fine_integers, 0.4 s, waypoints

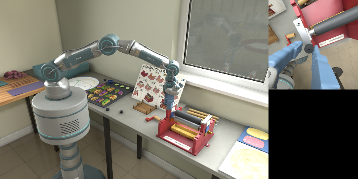R -457 -540 190, 0 0 -100, -93 38 0, 34. Base. Camera -1288 225 838, 77 -47 -43, -53 -85 0
-45741,-53977,19031,-17528,26028,-25,3380,0,0,0

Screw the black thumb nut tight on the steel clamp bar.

-45987,-55185,19043,-26419,16977,-85,3380,0,-10,3
